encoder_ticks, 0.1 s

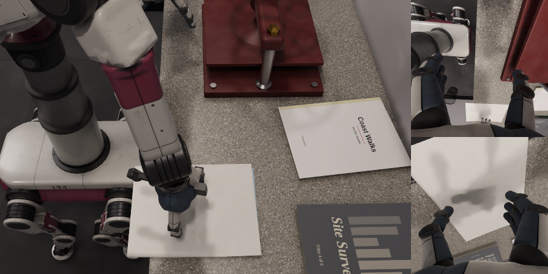R joints 132 23 -22 116 -136 17 29, 402 -413 59, 9 14 -99, 22 96 16, 99, tips 0 -61 145, 23 55 147, 0 55 147, -23 56 147. L joints 82 26 95 127 85 96 100, 344 50 152, 0 0 -100, 100 0 0, 126, tips 0 76 145, 23 -74 147, 0 -74 147, -23 -74 146. Torso joints 327. Camera 431 -799 856, 2 57 -82, 100 -2 1
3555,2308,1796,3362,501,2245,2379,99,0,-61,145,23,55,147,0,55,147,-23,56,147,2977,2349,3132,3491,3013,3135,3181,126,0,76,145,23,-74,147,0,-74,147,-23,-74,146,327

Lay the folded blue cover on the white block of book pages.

3640,2436,1764,3433,533,2198,2335,83,0,-54,146,23,44,147,0,45,147,-23,44,147,2977,2348,3131,3491,3013,3135,3182,126,0,76,145,23,-74,146,0,-74,147,-23,-74,147,327
